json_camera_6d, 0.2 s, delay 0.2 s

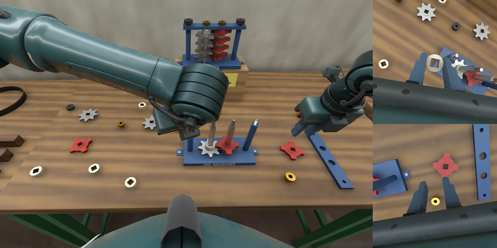R 313 20 480, -1 51 86, 100 -1 1, 28. L -22 1 427, -19 18 97, 95 -22 22, 29. Base. Camera 480, 0 -70 -72
{"right": {"position": [0.313, 0.020, 0.480], "rotation": [-0.011, -0.860, 0.510, 1.000, -0.005, 0.013], "gripper": 0.028}, "left": {"position": [-0.022, 0.001, 0.427], "rotation": [-0.257, -0.958, 0.129, 0.948, -0.225, 0.225], "gripper": 0.029}, "base": [0.000, 0.000, 0.000]}

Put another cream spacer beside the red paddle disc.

{"right": {"position": [0.351, 0.009, 0.504], "rotation": [-0.005, -0.871, 0.492, 1.000, -0.006, 0.001], "gripper": 0.028}, "left": {"position": [0.088, -0.025, 0.430], "rotation": [-0.065, -0.985, 0.160, 0.997, -0.058, 0.050], "gripper": 0.000}, "base": [0.000, 0.000, 0.000]}
